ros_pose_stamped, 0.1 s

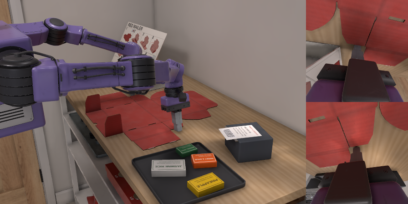R 604 -111 14, -2 -18 -98, 99 -10 0, 0. L 647 307 14, 3 18 -98, -100 10 -1, 0. Base. Camera -72 -1025 596, 49 78 -39, 84 -54 -3
right_pose: {position: {x: 0.6045, y: -0.1111, z: 0.0143}, orientation: {x: 0.740, y: 0.667, z: -0.066, w: 0.062}}
right_gripper: {position: 0.0000}
left_pose: {position: {x: 0.6467, y: 0.3068, z: 0.0144}, orientation: {x: -0.670, y: 0.737, z: 0.058, w: 0.071}}
left_gripper: {position: 0.0000}
base: {forward: 0.0000, left: 0.0000, turn_left: 0.000}

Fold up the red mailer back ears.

right_pose: {position: {x: 0.6054, y: -0.0987, z: 0.0102}, orientation: {x: 0.739, y: 0.667, z: -0.073, w: 0.066}}
left_pose: {position: {x: 0.6467, y: 0.2960, z: 0.0102}, orientation: {x: -0.669, y: 0.737, z: 0.065, w: 0.072}}
left_gripper: {position: 0.0003}
